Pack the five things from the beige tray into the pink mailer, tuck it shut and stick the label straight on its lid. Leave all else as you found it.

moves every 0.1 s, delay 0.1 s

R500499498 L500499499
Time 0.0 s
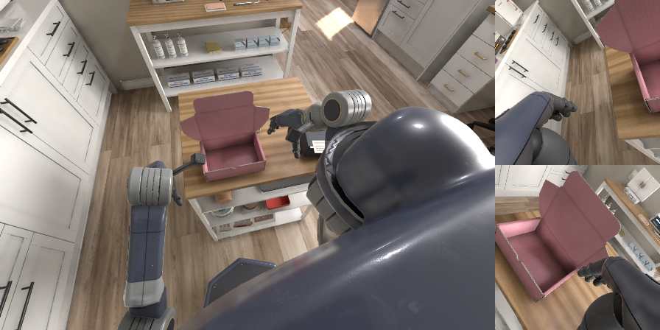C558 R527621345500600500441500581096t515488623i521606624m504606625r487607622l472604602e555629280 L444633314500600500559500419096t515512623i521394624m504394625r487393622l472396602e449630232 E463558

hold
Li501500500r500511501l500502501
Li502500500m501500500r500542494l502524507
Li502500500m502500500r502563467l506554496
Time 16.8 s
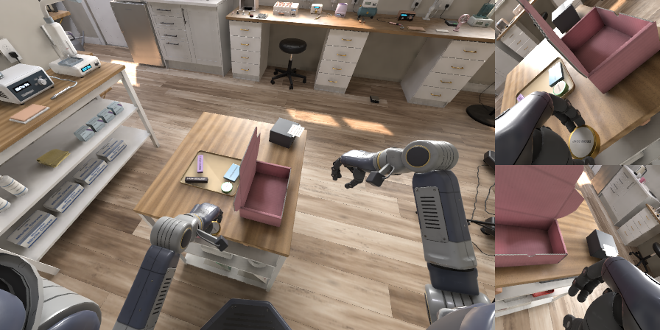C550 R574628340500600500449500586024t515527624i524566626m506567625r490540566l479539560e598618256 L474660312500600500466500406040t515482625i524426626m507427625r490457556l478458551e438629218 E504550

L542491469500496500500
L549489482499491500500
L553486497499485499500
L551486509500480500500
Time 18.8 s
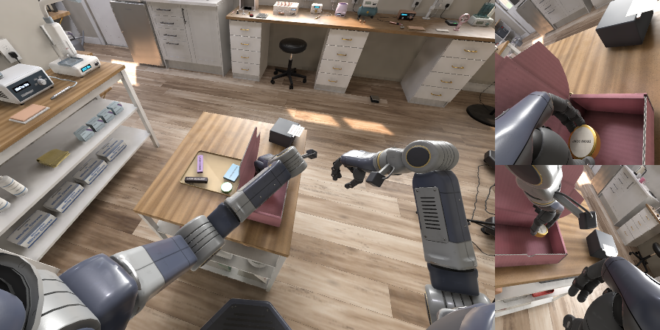C550 R573628340500600500449500586024t515527624i524566626m506567625r490540566l479539560e598618255 L520655365500600500540500408040t515482625i524426626m507427625r490457556l478458551e471617289 E504550

L499500499
L499507499
L499515499
L500527498
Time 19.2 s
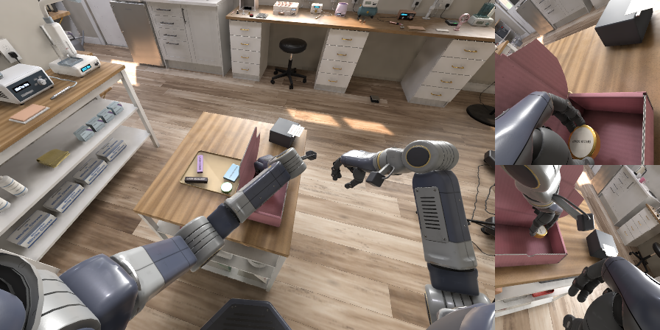C550 R573628340500600500449500586024t515527624i524566626m506567625r490540566l479539560e597618255 L520658365500600500540500408040t514482624i524427625m507427625r490457556l478458551e471617289 E504550

L500534498
L499532499500499500500
L499523499
L499514499
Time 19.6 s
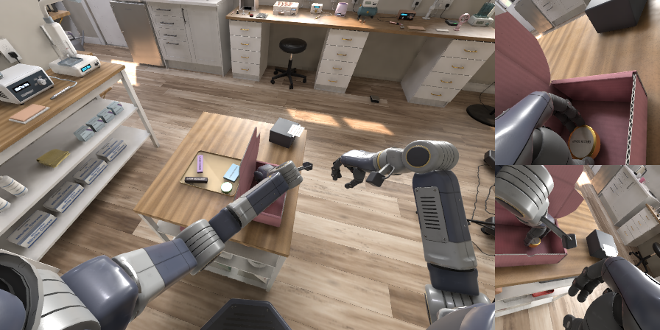C550 R573628340500600500449500586024t515527624i524566626m506567625r490540566l479539560e597618255 L520671365499600500541500409040t514482624i524427625m507427625r490457556l478458551e472618287 E504550

L499507498t501488498i499506499m500506499
L499502499t500496500i500502500m500502500
Lt500501500i500499500m500499500
Lt500502500i500498500m500498500
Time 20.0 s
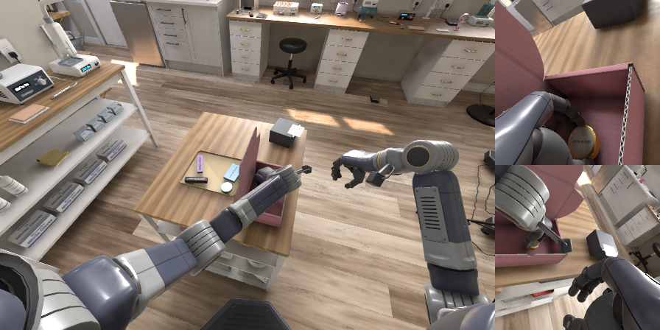C550 R573628340500600500449500586024t515527624i524566626m506567625r490540566l479539560e598618255 L521673365500600500541500409042t514483625i524426626m506426626r490457556l478458551e472618287 E504550

Lt500503500i500497500m500497500
Lt500504500i500496500m500496500
Lt500506500i500493500m500493500r500502504l500501504
Lt501504500r500501504l500501503
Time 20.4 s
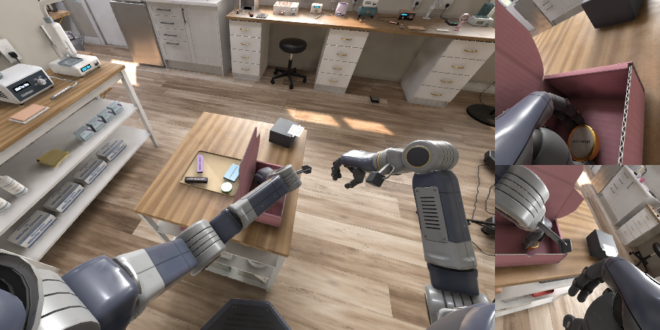C550 R573628340500600500449500586024t515527624i524566626m506567625r490540566l479539560e597618255 L520673364500600500541500409050t514487625i524422626m507422626r490457556l478458551e472618287 E504550

Lt501501500i500497500r500502506l501502505
Lr500500504l500500503
Lr500500503l500500503
Lr500500502l500500502
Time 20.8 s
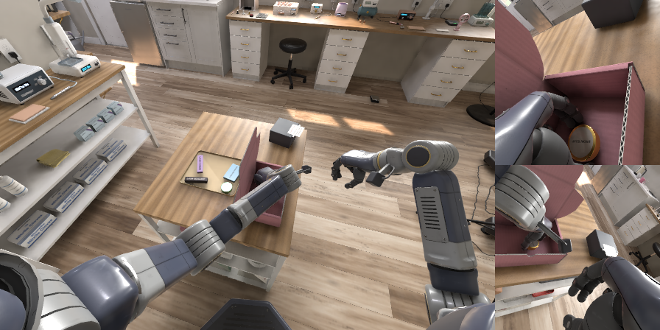C550 R573628340500600500449500586024t515527624i524566626m506567625r490540566l479539560e597618255 L520673365500600500541500409056t515489625i524418626m507417626r490459563l478460557e472618287 E504550

Lr500500502
Lr500500502l500500501
Ll500500501
L499498499r500501501
L499493499r500501501
L499485499
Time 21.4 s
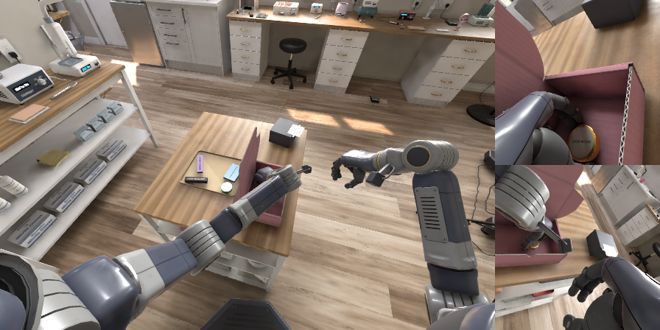C550 R573628340500600500449500586024t515527624i524566626m506567625r490540566l479539560e597618255 L520672364500600500541500409056t515489625i524418626m507417626r490460566l478460559e472618287 E504550

L499473499l501501501
L499465498
L498463494500501500500
L496466486500502500500
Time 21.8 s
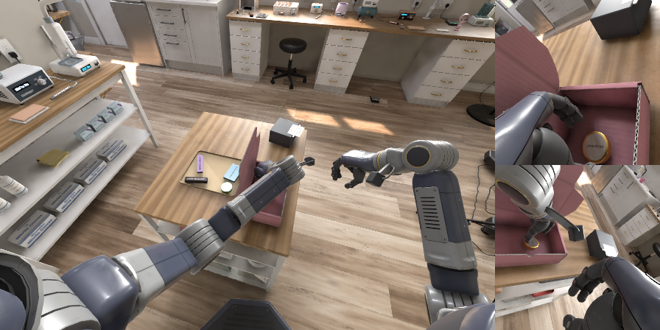C550 R573628340500600500449500586024t515527624i524566626m506567625r490540566l479539560e597618255 L520661364500600500541500409056t515489625i524418626m507417626r490460566l479461560e471618288 E504550

L492477470500504500500
L489487455500506500500
L487495444500508500500
L485499439500509500500
